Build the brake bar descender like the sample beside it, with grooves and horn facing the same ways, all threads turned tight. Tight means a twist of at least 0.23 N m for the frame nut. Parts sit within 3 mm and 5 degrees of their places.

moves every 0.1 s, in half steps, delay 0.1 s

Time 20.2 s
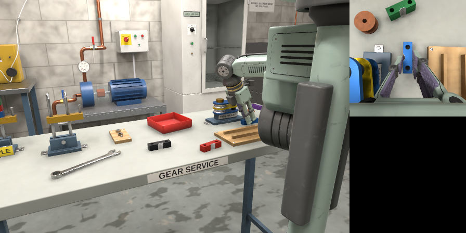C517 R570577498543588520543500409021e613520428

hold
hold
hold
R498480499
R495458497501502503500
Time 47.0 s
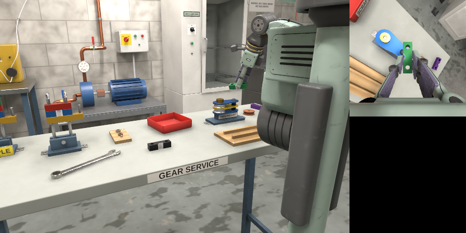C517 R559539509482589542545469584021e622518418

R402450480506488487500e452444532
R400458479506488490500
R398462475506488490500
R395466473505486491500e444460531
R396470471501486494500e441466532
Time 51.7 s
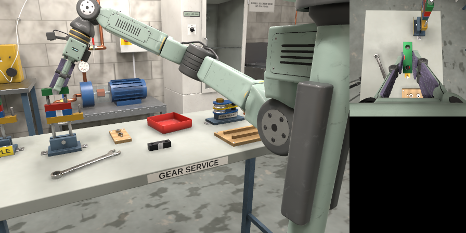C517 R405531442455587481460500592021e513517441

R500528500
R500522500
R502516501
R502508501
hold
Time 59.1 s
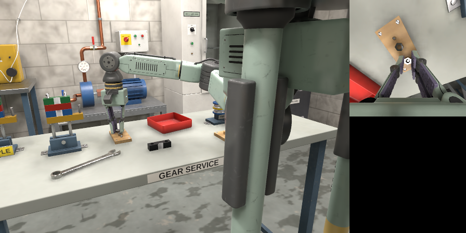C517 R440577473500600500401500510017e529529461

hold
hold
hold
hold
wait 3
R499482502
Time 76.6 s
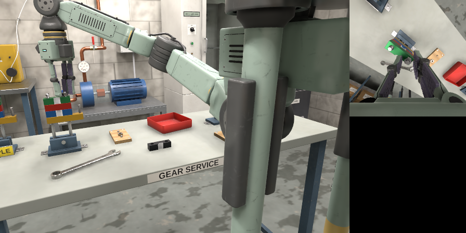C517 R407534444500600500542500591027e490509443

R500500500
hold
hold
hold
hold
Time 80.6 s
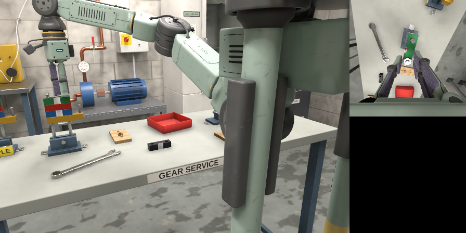C517 R407534443500600500431500572027e494497440

R504500498500386500500
R505500499500382500500e502514508
R504500500500384500500
R504500500500386500500e499514509
R503502502500384500500
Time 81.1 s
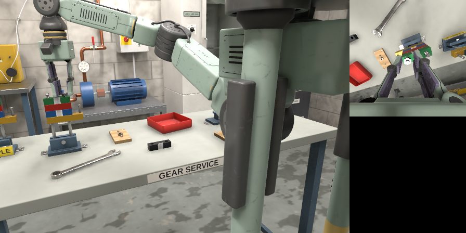C517 R408534442500600500403500475027e494501442

R503500502500382500500e499514506
R502500504500384500500
R502500504500380500500e495510504
R501500503500384500500
R501500503500384500500
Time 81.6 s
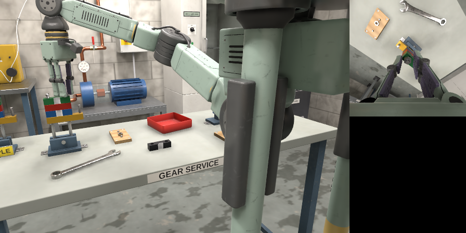C517 R409534443500600500478500403027e493505444

R500500504500380500500e495512501
R498502503500384500500
R498500503500384500500e494506499
R498500503500382500500
R496500502502380501500
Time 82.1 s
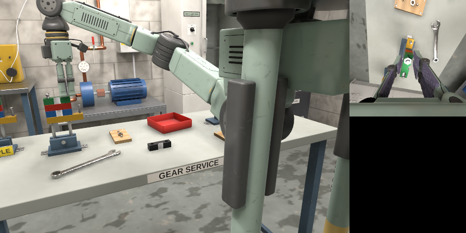C517 R409534444500600499577500436027e492508444

R496500500502382501500e499490497
R496500500500382500500e503482495
R497498501500384500500
R496502500500382500500e494508499
R496502500500382500500
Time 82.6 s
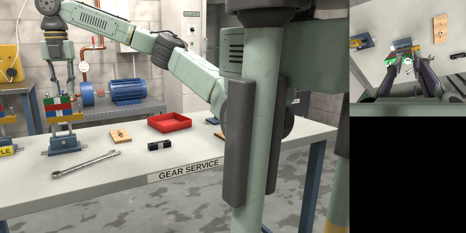C517 R407534444500600500592500538027e491508444

R497500498500382500500e494508499
R498500496500390500500
R499500497500430500500
R500500500500474500473
hold
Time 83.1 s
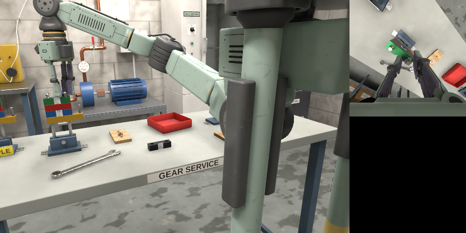C517 R407534444500600500542500591027e489510444

hold
hold
hold
hold
hold
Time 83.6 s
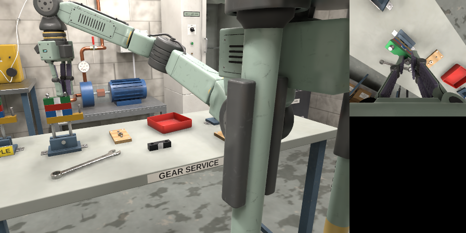C517 R407534444500600500542500591016e489510444

hold
hold
hold
R500500500500548500500e503494499
R502500501500598500500
R503500502500616500500e509490501
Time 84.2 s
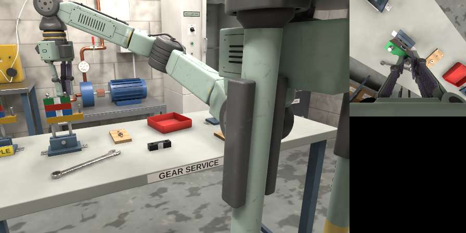C517 R407534444500600500553500585016e490509444

R503500502500616500500
R503500499500616500500e509488501
R503500499500618500500
R504500498500616500500e507488500
R502500497500618500500
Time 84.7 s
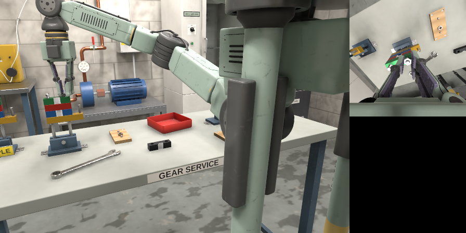C517 R408534445500600500598500482016e492506444

R502500497500618500500e508484498
R500500496500616500500
R500500496500616500500
R499500495500618500500e503486495
R499500495500618500500
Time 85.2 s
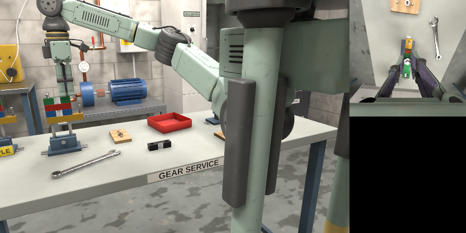C517 R409534444500600500530500405016e494503444

R496500495500620500500e504482493
R496500495500618500500
R495500497500620500500e504480490
R495500497500618500500
R494500499502616501500e505480489
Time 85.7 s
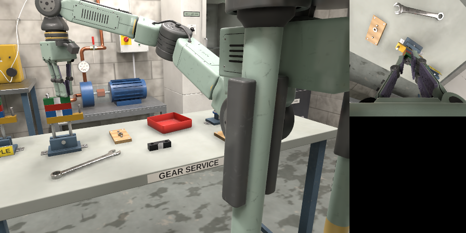C517 R409534443501600500428500431016e495498442

R494500499502616501500
R493500500502620501500e498498496
R495500501500618500500
R495500501500616500500
R496500502502616501500e497502501
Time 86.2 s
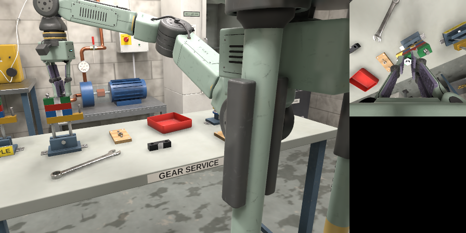C517 R408534442500600500405500532016e494497440

R496500502502608501500
R498500503500568500500
R499500502500528500511
hold
hold
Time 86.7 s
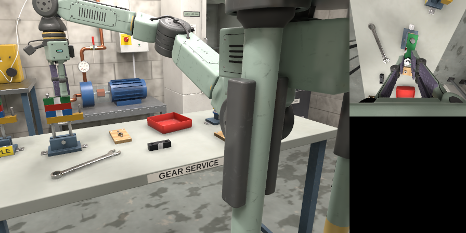C517 R407534443500600500443500582016e494497440

hold
R500500500500492500500
R501500498500452500500
R502500497500410500500e501510505
R504500498500392500500
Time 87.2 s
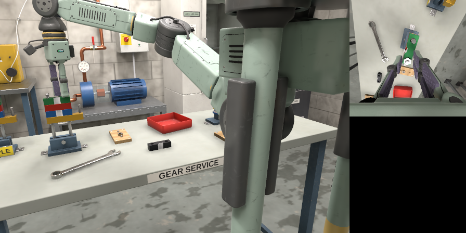C517 R407534443500600500432500573027e494498441

R504500498500388500500
R504500500500386500500e500514507
R503502502500388500500
R503500502500386500500e499512506
R503500502500386500500
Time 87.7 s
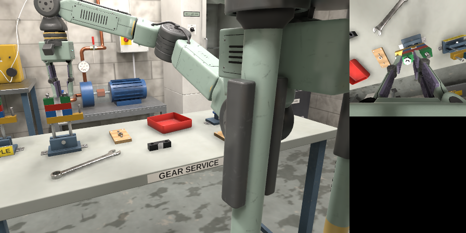C517 R408534442500600500405500469027e494502443

R503500502500386500500
R503500502500388500500e497514505
R501500503500388500500
R501500503500386500500e499508502
R501500503500388500500
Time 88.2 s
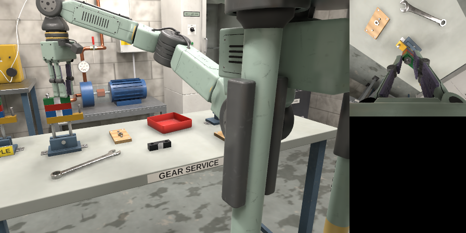C517 R409534443500600500470500405027e493506444

R500500504500386500500
R498500503500386500500e493508500
R498502503502388501500
R496500502502388501500
R496500502500386500500e496494495
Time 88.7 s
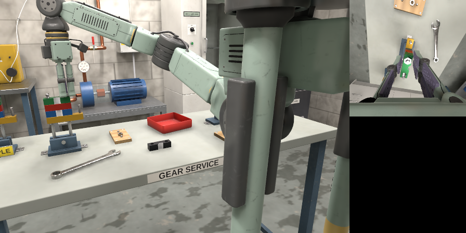C517 R409534444500600500574500433027e491509445

R496500502500386500500e501482494
R497498501500394500500
R498500499500436500500
R498502499500476500473
hold
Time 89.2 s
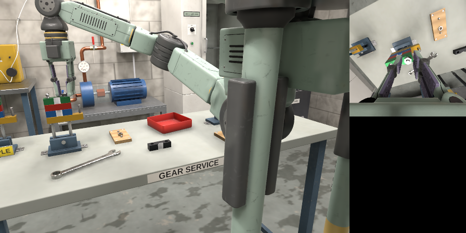C517 R408534444500600500600500509027e491508444

hold
hold
hold
hold
hold
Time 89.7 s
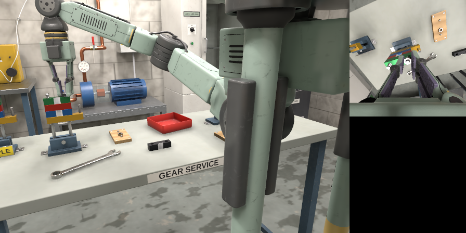C517 R408534444500600500600500509016e491508444

hold
hold
hold
R500500500500544500500e505490499
R502500501500590500500
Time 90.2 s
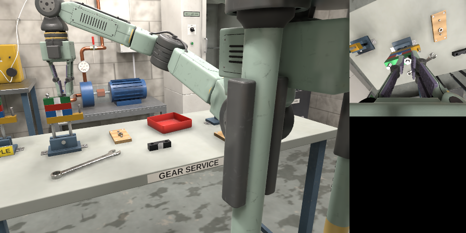C517 R408534444500600500600500509016e491508444

R503500499502606501500
R503500499500610500500e509488501
R501500498500608500500
R502500497500610500500e507486497
R502500497500608500500
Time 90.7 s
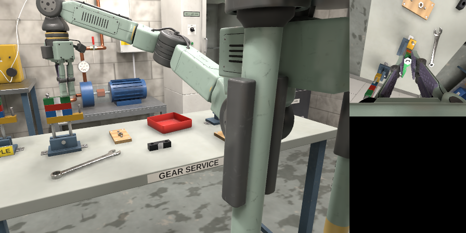C517 R409534444500600500560500420016e493505444

R500500496500608500500e507486497
R500500496500606500500
R499500497500606500500e503484495
R498500496500608500500
R498500496500608500500e502482492
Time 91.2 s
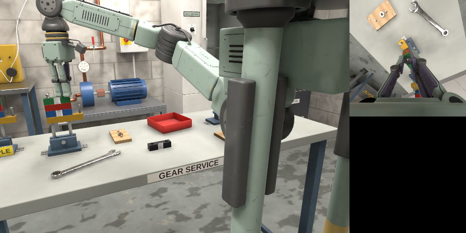C517 R409534443500600500474500403016e495502443

R498500496500608500500
R498500496500608500500e501482491
R497500498500608500500
R495500497500608500500
R494500499500608500500
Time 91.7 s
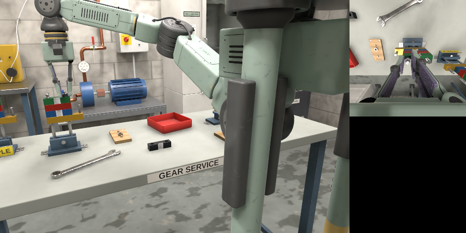C517 R408535443500600500405500470016e495498441

R496500500500604500500
R496500500500592500500
R496500500500572500500
R496500500500554500500
R497500501500538500500e496506502
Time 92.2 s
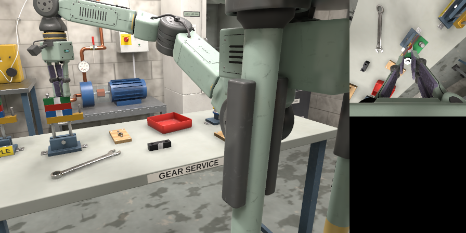C517 R408535443500600500418500557016e495496440

R497500501500528500500
R498500499499518502500e499512506
R498500499499512502500
hold
R498500499500502500500
